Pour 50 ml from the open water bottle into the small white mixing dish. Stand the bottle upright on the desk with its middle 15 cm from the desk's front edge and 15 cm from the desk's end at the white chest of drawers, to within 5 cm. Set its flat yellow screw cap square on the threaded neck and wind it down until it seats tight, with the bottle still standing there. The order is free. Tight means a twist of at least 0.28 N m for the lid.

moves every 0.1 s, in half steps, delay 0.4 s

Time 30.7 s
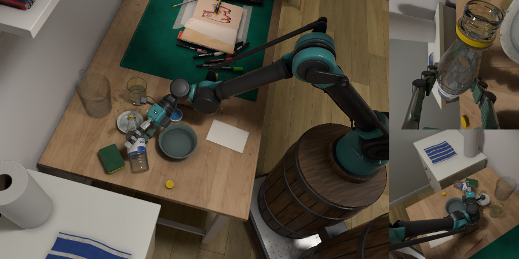C560 R476764379441538429530592524059

hold
hold
hold
hold
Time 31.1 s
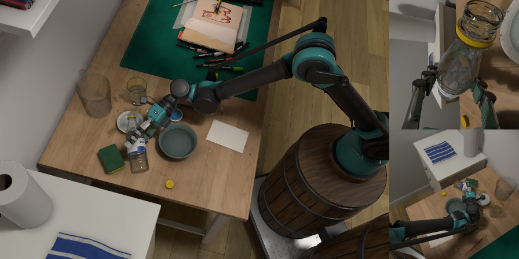C560 R476764379441538429530592524059

hold
hold
hold
hold
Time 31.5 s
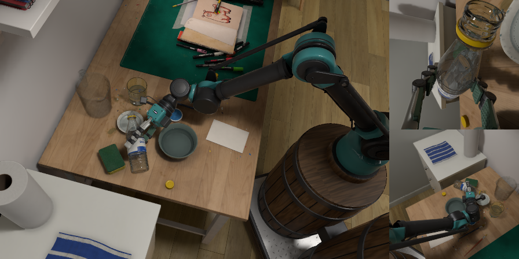C560 R476764379441538429530592524059

hold
hold
hold
hold
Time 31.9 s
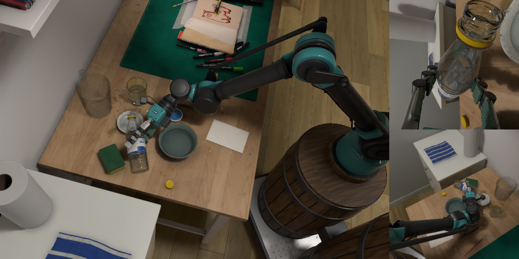C560 R476764379441538429530592524059

hold
hold
hold
hold
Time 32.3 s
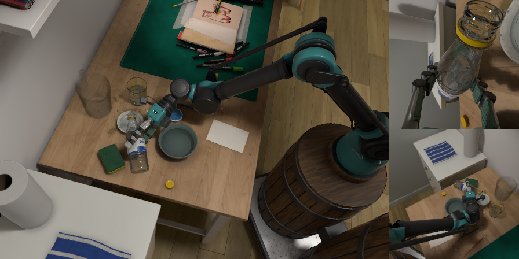C560 R476764379441538429530592524059

hold
hold
hold
hold
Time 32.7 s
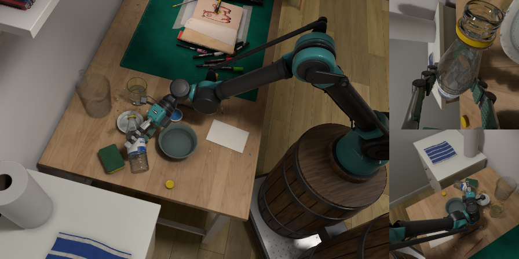C560 R476764379441538429530592524059

hold
hold
hold
hold
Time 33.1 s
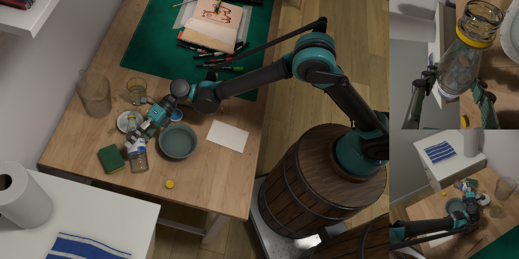C560 R476764379441538429530592524059

hold
hold
hold
hold
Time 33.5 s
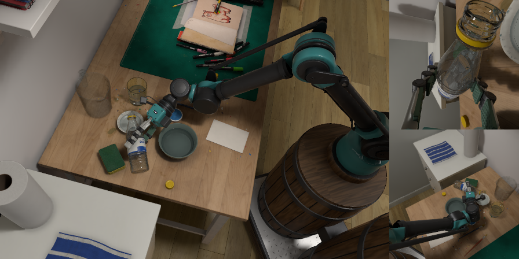C560 R476764379441538429530592524059

hold
hold
hold
hold
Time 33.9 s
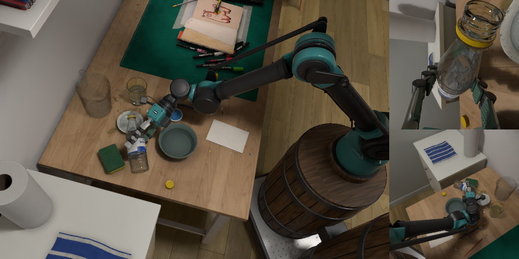C560 R476764379441538429530592524059

hold
hold
hold
R502494498492500499500
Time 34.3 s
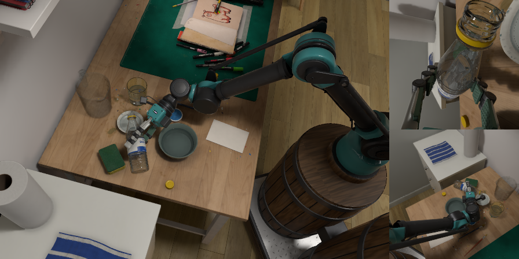C560 R476764379441538429530592524059

R502490498486500496500
R502488498484500496500
R502488498486500496500
R502490498490500499500
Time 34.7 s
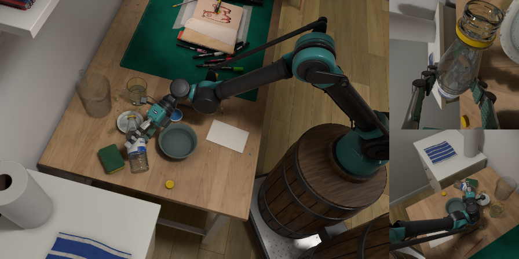C560 R476764379441537429530592524059

R502492498
R502492498498500500500
R502494500498500500500
R502494500
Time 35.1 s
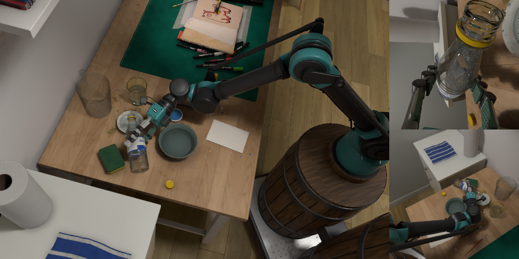C560 R476763378442531425532594514059

R502494500498500500500
hold
hold
R502500500504500500500
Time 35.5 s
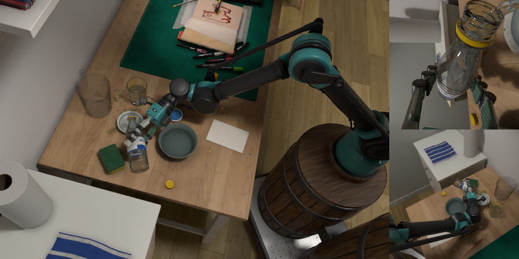C560 R476762378442530424532594512059

R502502500510500503500
R502504500514500504500
R502504500514500504500
R502502500512500503500
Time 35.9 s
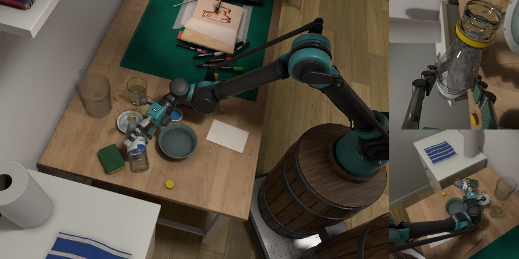C560 R476762378442530424532594512059

R502498500510500503500
R502496500
hold
hold
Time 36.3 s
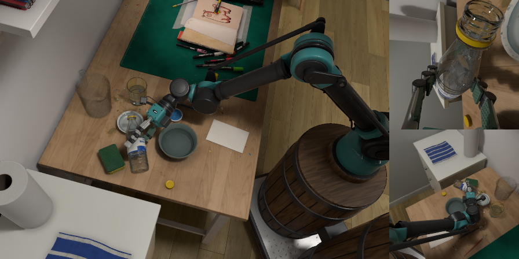C560 R476764379441535427530593521059

hold
hold
hold
hold
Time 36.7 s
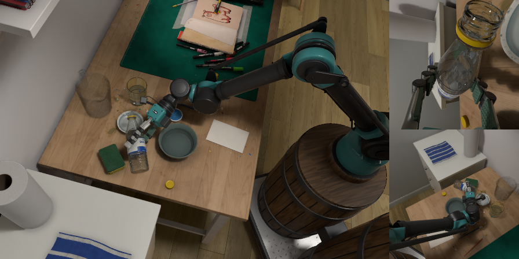C560 R476764379441537429529593524059

hold
hold
hold
hold
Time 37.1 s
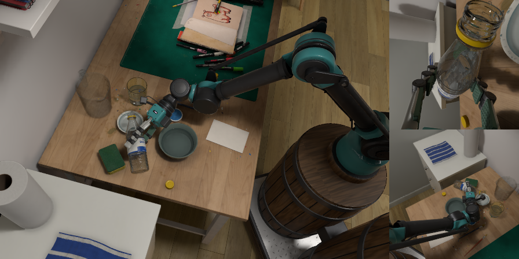C560 R476764379441537429529593524059

hold
hold
hold
hold
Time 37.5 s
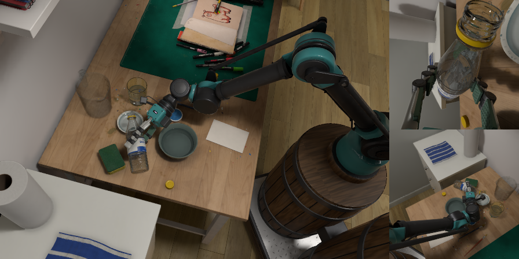C560 R476764379441537429529593524059

hold
hold
hold
hold
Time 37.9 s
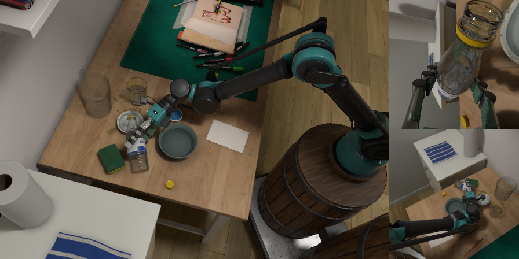C560 R476764379441537429529593524059

hold
hold
hold
R508480499504500500500
